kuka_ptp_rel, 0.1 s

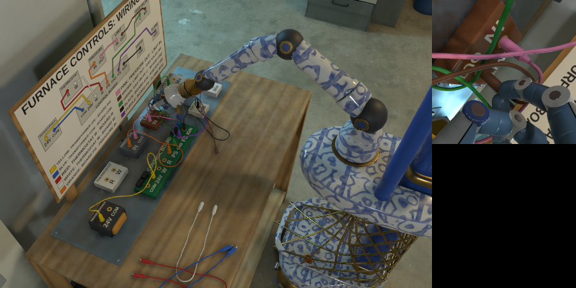R joints 13 60 28 76 35 -4 -62, 811 91 905, 75 25 -61, 58 17 79, 12, tips 0 29 102, 7 0 142, -7 0 140. Torso joints 537. Base. Camera 132 1041 2071, 25 -58 -77, -91 -41 1

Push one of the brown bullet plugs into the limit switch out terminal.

PTP_REL {A1 -0.41, A2 -0.96, A3 -0.76, A4 0.20, A5 0.38, A6 0.61, A7 0.46}
GRIP(11.2)
